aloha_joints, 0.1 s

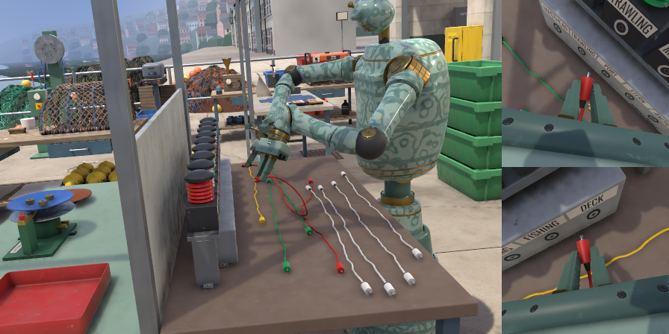R joints 94 32 -124 98 -156 69 -93, 561 -209 95, 55 -15 -82, -26 -96 -1, 16. L joints 49 43 -47 108 67 -120 115, 541 306 179, 49 30 -82, 53 -85 1, 16. Torso joints 387. Base. Camera 624 1763 593, -4 -97 -25, -100 6 -7
[0.852, 0.746, -0.827, 1.882, 1.171, -2.095, 2.000, 0.15, 1.645, 0.560, -2.164, 1.703, -2.726, 1.201, -1.623, 0.15, 0.387, 0.000, 0.000, 0.000]

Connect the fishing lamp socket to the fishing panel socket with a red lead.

[0.893, 0.656, -0.885, 1.881, 1.165, -2.106, 1.984, 0.00, 1.609, 0.587, -2.170, 1.672, -2.740, 1.048, -1.690, 0.00, 0.387, 0.000, 0.000, 0.000]
